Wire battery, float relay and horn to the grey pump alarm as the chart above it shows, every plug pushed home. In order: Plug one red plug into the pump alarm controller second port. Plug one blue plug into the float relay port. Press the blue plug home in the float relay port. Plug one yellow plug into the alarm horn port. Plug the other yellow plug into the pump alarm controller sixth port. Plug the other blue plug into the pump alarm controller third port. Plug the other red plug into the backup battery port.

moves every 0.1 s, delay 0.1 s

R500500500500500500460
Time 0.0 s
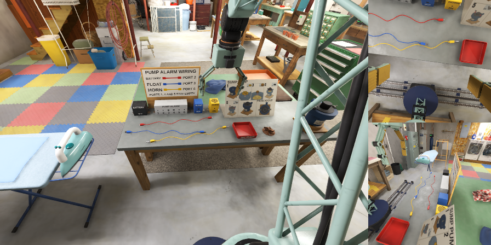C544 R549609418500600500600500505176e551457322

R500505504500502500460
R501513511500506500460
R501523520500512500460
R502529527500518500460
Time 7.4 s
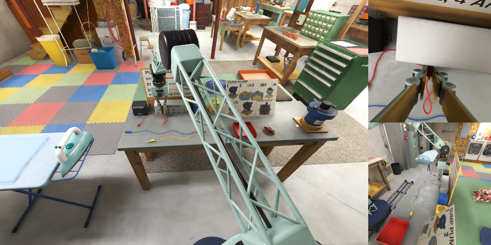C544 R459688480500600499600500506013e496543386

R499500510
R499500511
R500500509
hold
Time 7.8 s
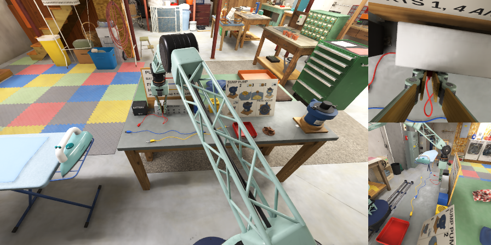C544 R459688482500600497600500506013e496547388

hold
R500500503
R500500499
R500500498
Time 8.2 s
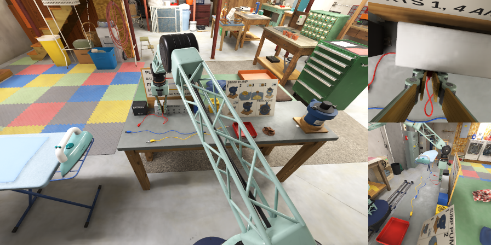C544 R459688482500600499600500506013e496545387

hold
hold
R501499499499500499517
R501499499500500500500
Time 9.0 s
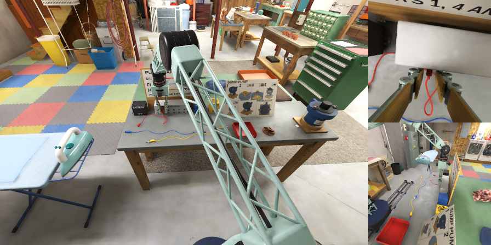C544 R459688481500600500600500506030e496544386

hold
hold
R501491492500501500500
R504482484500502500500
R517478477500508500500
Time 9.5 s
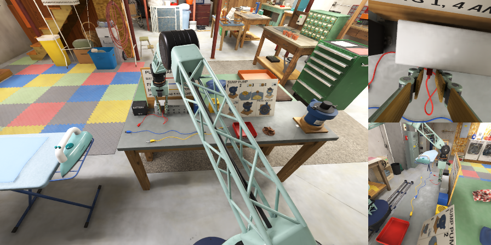C544 R459687480500600500600500505030e496541385

R531485473499516500500
R542492472499523500500
R546495473499528500500
R548499474498530499500
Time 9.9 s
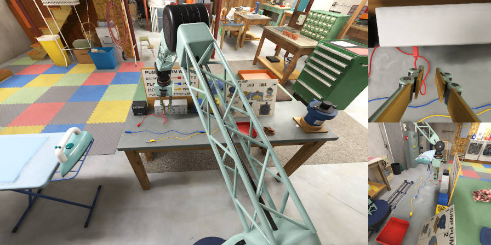C544 R471680469499600502599501483030e503524380

R549500475497530499500
R548500476498530499500
R548500475498530499500
R548500474498530499500
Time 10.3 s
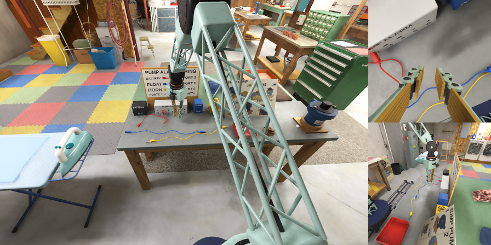C544 R494680456499600502577502436030e518509375

R548501476498530499500
R549502475498530499500
R548502476498530499500
R545504477498530499500
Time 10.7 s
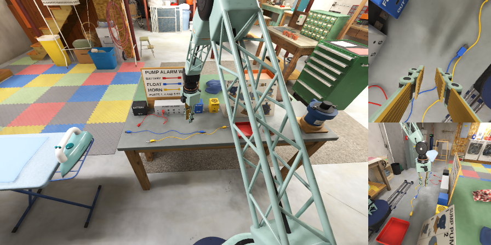C544 R513680446499600502545502411030e528503373

R541505479498528499500
R532506484498521499500
R522505488499513499500
R510504495499506498500
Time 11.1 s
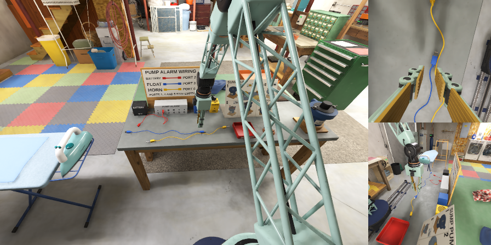C544 R531682437499600501505501400030e539500372

R503501498
R500500500499500499500
hold
hold
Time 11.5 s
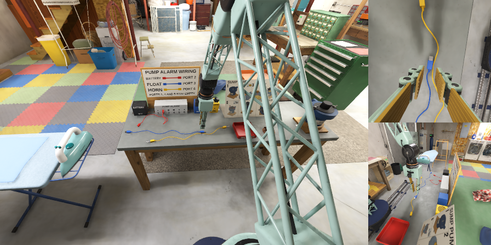C544 R534683436500600500500500400030e540499371

R500513500
R500524500
R500530500
R500526499
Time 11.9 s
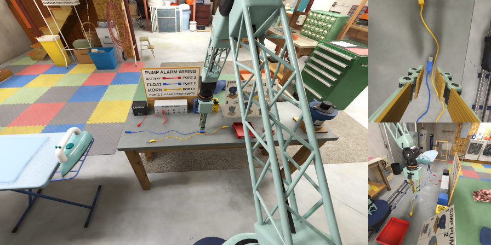C544 R534689436500600500500500400030e540503374

R500520500
R500514500
R500506500
hold
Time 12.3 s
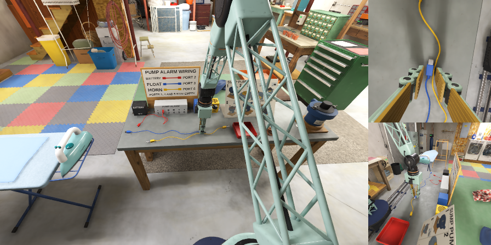C544 R534698436500600500500500400030e539510379

hold
R500499500500500500470
hold
hold
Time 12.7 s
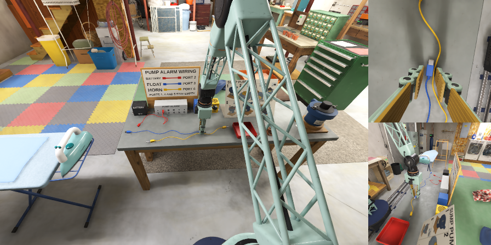C544 R534698436500600500500500400030e539510379

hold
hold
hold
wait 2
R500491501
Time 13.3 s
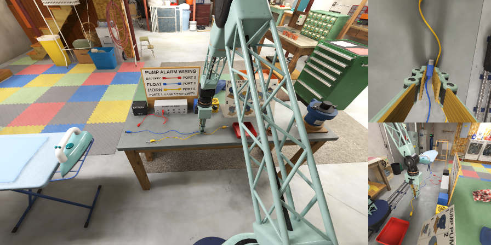C544 R534698436500600500500500400016e539510379

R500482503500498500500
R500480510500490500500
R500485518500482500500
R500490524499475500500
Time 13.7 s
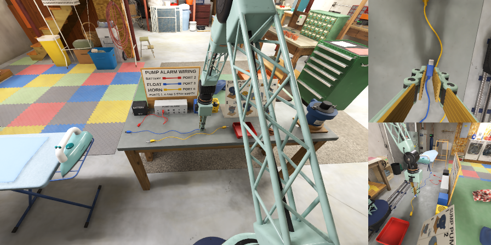C544 R533692438500600501507501400017e539506377

R500492525500471500500
R500496526501470500500
R500497526501470500500
R500497527501469500500
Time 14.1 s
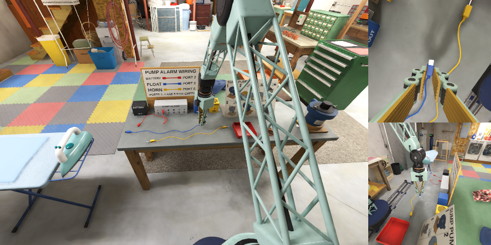C544 R534688449500600499547499412016e540509379

R499498526501470500500
R499498526502470500500
R499500527502469500500
R500499527501469500500
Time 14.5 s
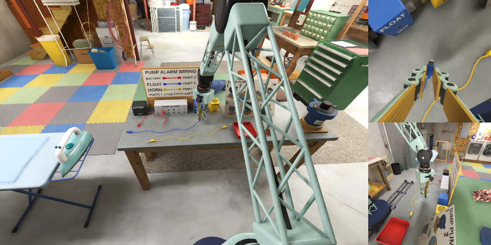C544 R533687460500600499583499444016e540515382

R499500526501470500500
R499500526502472500500
R499500526502474500500
R499501523501482500500
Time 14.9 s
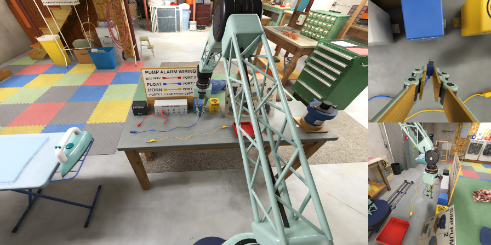C544 R533687472500600499599500487016e540522387

R499502519501491500500
R499501510
R500501504
hold
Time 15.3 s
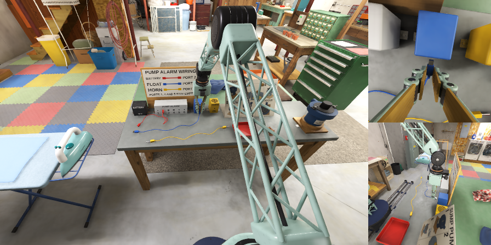C544 R533687480500600499600500505016e540528390

hold
hold
hold
R499500503500499500500
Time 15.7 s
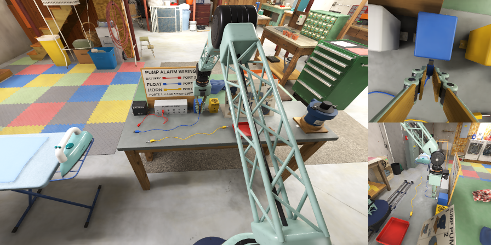C544 R533687480500600500600500505016e540527389

R499500507
R499500509
R500500509
R500501508
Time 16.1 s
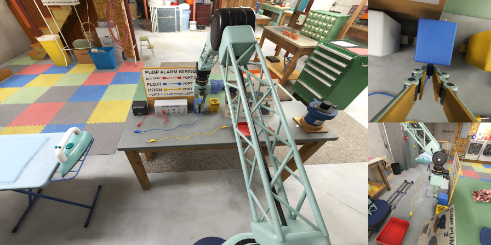C544 R533687483500600499600500506016e540529390

R499501511
R499500513
R499501515
hold
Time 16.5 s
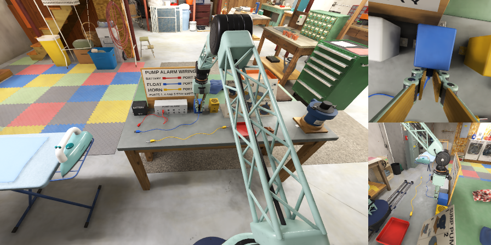C544 R532687486501600497600499506017e540533393

hold
R500503506503500501500
hold
hold
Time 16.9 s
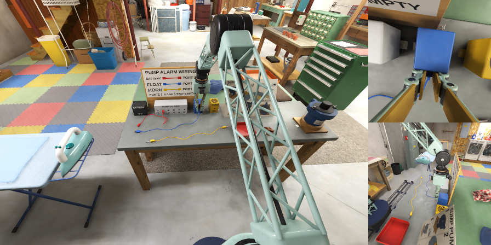C544 R532687487500600499600500505016e540533393

R500503503
R501506499
R501504497
hold
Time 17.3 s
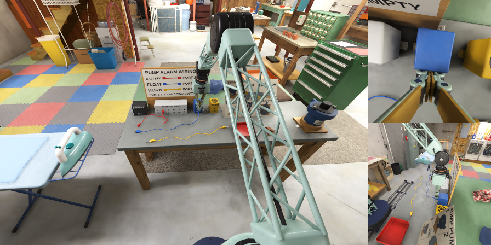C544 R532686487500600501600500505000e540532392

hold
R500500500500500500500
hold
hold
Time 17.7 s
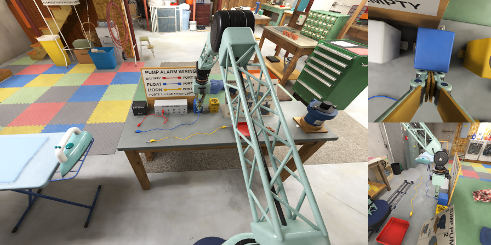C544 R532686487500600502600500506000e540531391

R500501500
hold
hold
R500499499499500500500
R500496497499500500524
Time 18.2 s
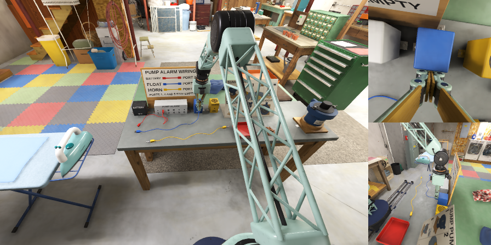C544 R532686486500600501600500505000e540531391

R500496497499500500500
hold
hold
hold
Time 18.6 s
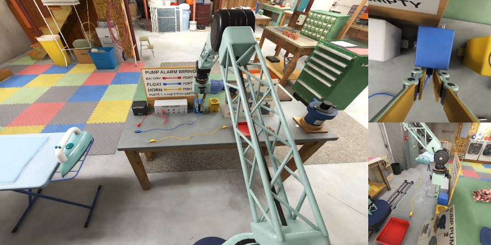C544 R532685485500600500600500505025e540530391

hold
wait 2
R500504500
R500508499
R500509500
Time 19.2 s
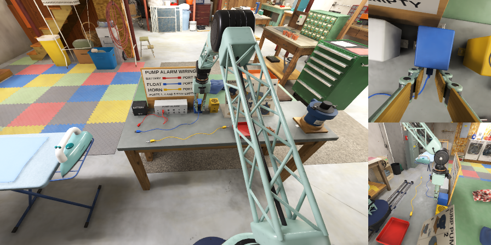C544 R532686486500600500600500505030e540531391

R500505500
hold
hold
R500500500500500500470
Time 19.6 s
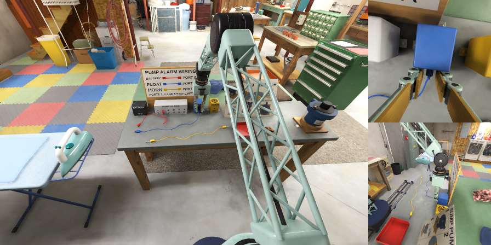C544 R532688485500600500600500505030e540532392

hold
hold
hold
hold
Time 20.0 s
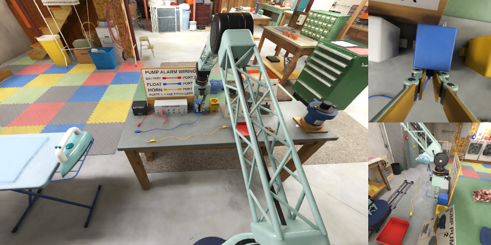C544 R532689485500600500600500505016e540532392

hold
R499499504
R499499507
hold
hold
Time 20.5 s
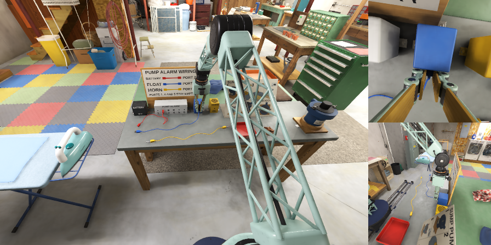C544 R532688486500600497600500505016e540534393

R500500502
R500500499
hold
R500499499
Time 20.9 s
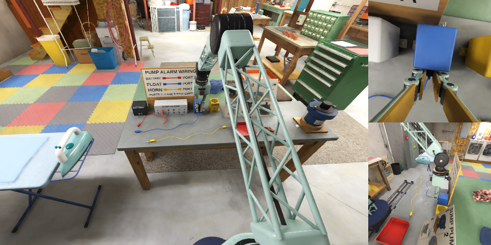C544 R532689485500600500600500505016e540532392

hold
hold
R500499499500500500514
hold
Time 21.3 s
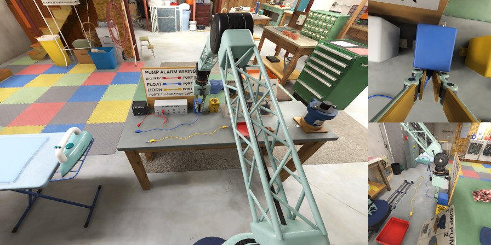C544 R532689485500600500600500505016e540532392

hold
hold
hold
hold
